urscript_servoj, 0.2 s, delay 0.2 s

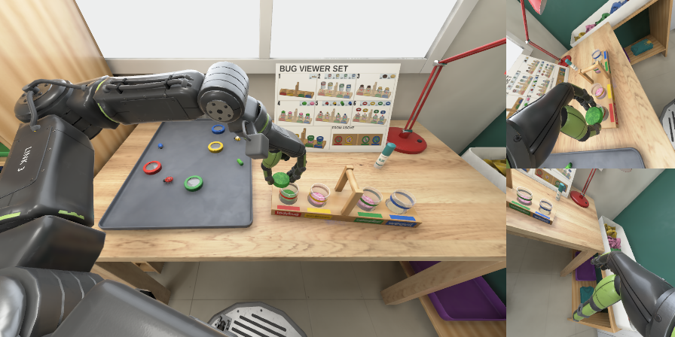R joints -36 58 99 132 94 -115 16, 194 -467 919, 0 0 -100, 99 -14 0, 96, tips 15 -12 123, 21 106 124, 4 106 125, -13 107 122, -28 104 102. L joints 103 47 -83 125 90 -65 29, 381 61 886, 0 -1 -100, -59 81 0, 33, tips 15 -22 124, 24 -69 126, 6 -70 125, -10 -42 56, -22 -42 52. Torso joints 220. Base. Head 20 45. Camera 96 27 1192, 67 24 -71, 34 -94 0
servoj([-0.6295, 1.0137, 1.7322, 2.3020, 1.6444, -1.9986, 0.2728]) # right
rq_move(0) # right
set_thumb([0.015, -0.012, 0.123]) # right
set_index([0.021, 0.106, 0.124]) # right
set_middle([0.004, 0.106, 0.125]) # right
set_ring([-0.013, 0.107, 0.122]) # right
set_little([-0.028, 0.104, 0.102]) # right
servoj([1.7980, 0.8230, -1.4477, 2.1879, 1.5745, -1.1294, 0.5017]) # left
rq_move(169) # left
set_thumb([0.015, -0.022, 0.124]) # left
set_index([0.024, -0.069, 0.126]) # left
set_middle([0.006, -0.070, 0.125]) # left
set_ring([-0.010, -0.042, 0.056]) # left
set_little([-0.022, -0.042, 0.052]) # left
set_torso([0.220])
set_base([0.000, 0.000, 0.0000])
set_head([0.3475, 0.7833])

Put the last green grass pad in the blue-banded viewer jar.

servoj([-0.6296, 1.0156, 1.7334, 2.3011, 1.6465, -1.9998, 0.2750]) # right
servoj([1.8218, 0.4208, -1.4615, 1.8651, 1.4867, -1.1572, 0.6259]) # left
rq_move(208) # left
set_thumb([0.016, -0.033, 0.122]) # left
set_index([0.023, -0.063, 0.124]) # left
set_middle([0.006, -0.065, 0.124]) # left
set_ring([-0.011, -0.043, 0.056]) # left
set_little([-0.022, -0.042, 0.051]) # left
set_base([0.000, 0.000, 0.0001])
